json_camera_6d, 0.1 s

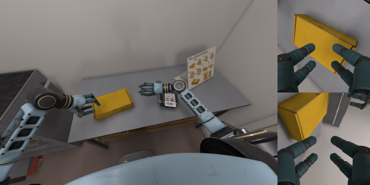R 19 -14 597, -94 7 33, -34 -34 -88, 24, tips 19 -20 131, 19 20 131, -19 20 131, -19 -20 131. L -254 74 522, 37 24 90, -63 77 5, 30, tips 18 23 131, 19 -23 131, -19 -23 131, -19 23 131. Base. Head -12 53. Camera 654, 0 -60 -80
{"right": {"position": [0.019, -0.014, 0.597], "rotation": [-0.051, 0.939, -0.341, -0.337, -0.337, -0.879], "gripper": 0.024, "thumb": [0.019, -0.020, 0.131], "index": [0.019, 0.020, 0.131], "middle": [-0.019, 0.020, 0.131], "ring": [-0.019, -0.020, 0.131]}, "left": {"position": [-0.254, 0.074, 0.522], "rotation": [0.681, 0.586, -0.438, -0.633, 0.773, 0.049], "gripper": 0.030, "thumb": [0.018, 0.023, 0.131], "index": [0.019, -0.023, 0.131], "middle": [-0.019, -0.023, 0.131], "ring": [-0.019, 0.023, 0.131]}, "base": [0.000, 0.000, 0.000], "head": [-0.214, 0.927]}

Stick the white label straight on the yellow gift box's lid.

{"right": {"position": [0.018, -0.014, 0.598], "rotation": [-0.051, 0.938, -0.342, -0.338, -0.339, -0.878], "gripper": 0.024, "thumb": [0.019, -0.020, 0.130], "index": [0.019, 0.020, 0.131], "middle": [-0.019, 0.020, 0.131], "ring": [-0.019, -0.020, 0.131]}, "left": {"position": [-0.254, 0.074, 0.523], "rotation": [0.681, 0.585, -0.439, -0.633, 0.773, 0.047], "gripper": 0.030, "thumb": [0.018, 0.023, 0.131], "index": [0.019, -0.023, 0.131], "middle": [-0.019, -0.023, 0.131], "ring": [-0.019, 0.023, 0.131]}, "base": [-0.019, 0.030, -0.108], "head": [-0.214, 0.926]}
